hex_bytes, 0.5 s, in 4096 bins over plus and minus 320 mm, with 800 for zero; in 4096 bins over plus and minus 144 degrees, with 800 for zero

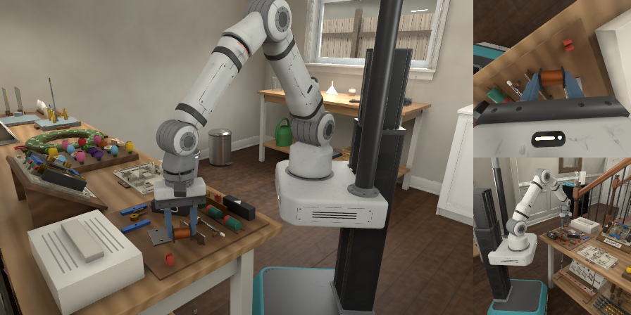R -127 408 646, -1 100 -1, -96 -2 -28, 43. Base. Camera 459, 0 33 94, 100 0 0

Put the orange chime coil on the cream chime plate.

5B385A7188018058B2B13800800800
